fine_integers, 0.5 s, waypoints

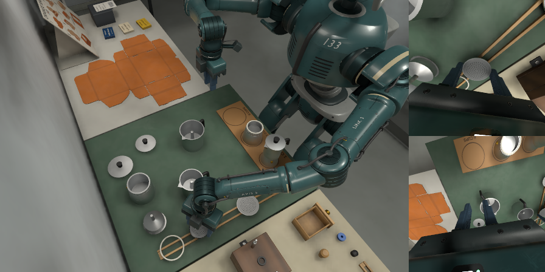R 399 -132 1023, 0 0 -100, 0 100 0, 26. L 637 219 824, 14 7 -99, -49 87 -1, 62. Base. Camera 750 447 1674, -28 -50 -82, -87 49 0
39944,-13168,102335,29,-31388,27,2625,63741,21931,82402,-7523,28944,505,6186,0,0,0

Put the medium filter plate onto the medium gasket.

39900,-13183,102427,29,-31398,28,2625,53862,15677,88923,-2124,29877,141,5589,-4,5,-1
